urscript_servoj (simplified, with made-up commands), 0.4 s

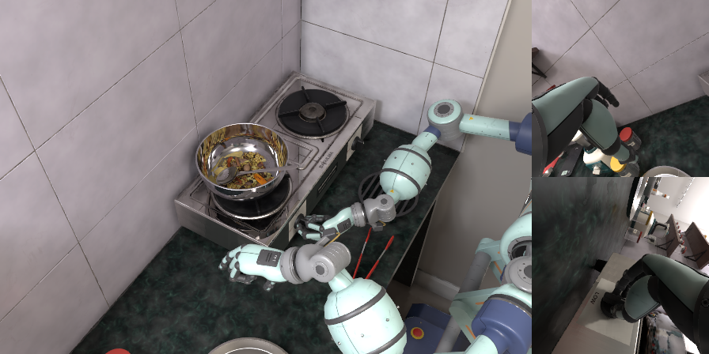R joints 78 9 -105 94 -8 -50 19, 608 150 90, 95 -2 -31, 2 100 0, 17, tips 15 32 124, 23 59 125, 6 67 125, -10 40 66. L joints 83 82 -48 104 -115 75 -148, 544 520 385, 35 9 -93, -90 -24 -36, 57, tips 15 3 124, 15 -96 126, 6 -44 74, -10 -40 66. Torso joints 372. Camera 155 1006 1382, 37 -55 -75, -85 -53 -3
right: servoj([1.3581, 0.1530, -1.8267, 1.6397, -0.1463, -0.8674, 0.3303])
right: rq_move(211)
right: set_thumb([0.015, 0.032, 0.124])
right: set_index([0.023, 0.059, 0.125])
right: set_middle([0.006, 0.067, 0.125])
right: set_ring([-0.010, 0.040, 0.066])
left: servoj([1.4548, 1.4360, -0.8436, 1.8082, -2.0087, 1.3007, -2.5746])
left: rq_move(103)
left: set_thumb([0.015, 0.003, 0.124])
left: set_index([0.015, -0.096, 0.126])
left: set_middle([0.006, -0.044, 0.074])
left: set_ring([-0.010, -0.040, 0.066])
set_torso([0.372])

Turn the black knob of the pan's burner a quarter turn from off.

right: servoj([1.3576, 0.1510, -1.8263, 1.6368, -0.1467, -0.8659, 0.3305])
right: rq_move(255)
right: set_thumb([0.018, 0.059, 0.113])
right: set_index([0.022, 0.046, 0.120])
right: set_middle([0.005, 0.055, 0.121])
right: set_ring([-0.010, 0.040, 0.063])
left: servoj([1.4544, 1.4358, -0.8439, 1.8072, -2.0085, 1.3000, -2.5752])
left: rq_move(104)
